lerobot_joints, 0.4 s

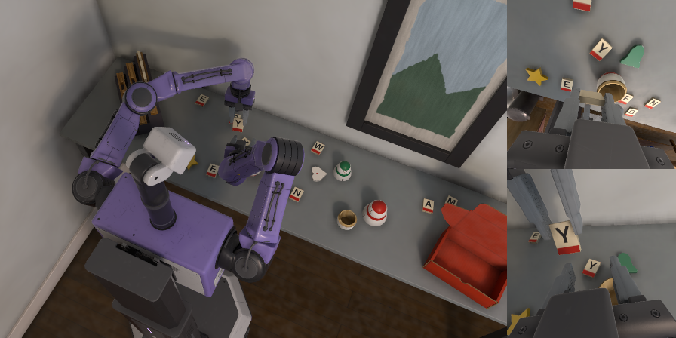R joints 137 0 36 127 13 61 -49, 506 -21 142, 83 21 -52, 23 -97 -1, 54. L joints 110 5 61 57 -13 -106 87, 559 24 180, -23 -6 -97, 20 -98 1, 35. Torso joints 676. Base. Camera -309 -397 1595, 44 18 -88, 41 -91 2
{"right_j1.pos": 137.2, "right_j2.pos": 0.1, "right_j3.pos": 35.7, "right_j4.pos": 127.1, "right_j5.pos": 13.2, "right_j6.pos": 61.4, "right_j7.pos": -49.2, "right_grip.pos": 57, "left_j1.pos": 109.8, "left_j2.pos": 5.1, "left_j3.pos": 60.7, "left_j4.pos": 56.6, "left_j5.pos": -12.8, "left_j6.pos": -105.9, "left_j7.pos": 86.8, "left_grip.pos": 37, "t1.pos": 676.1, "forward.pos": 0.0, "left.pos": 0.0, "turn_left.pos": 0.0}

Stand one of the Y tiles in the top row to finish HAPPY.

{"right_j1.pos": 144.8, "right_j2.pos": 12.1, "right_j3.pos": 28.0, "right_j4.pos": 135.1, "right_j5.pos": 32.7, "right_j6.pos": 44.0, "right_j7.pos": -56.3, "right_grip.pos": 57, "left_j1.pos": 115.8, "left_j2.pos": 28.4, "left_j3.pos": 63.6, "left_j4.pos": 81.4, "left_j5.pos": -29.4, "left_j6.pos": -98.2, "left_j7.pos": 67.9, "left_grip.pos": 0, "t1.pos": 675.9, "forward.pos": 0.0, "left.pos": 0.0, "turn_left.pos": 0.0}
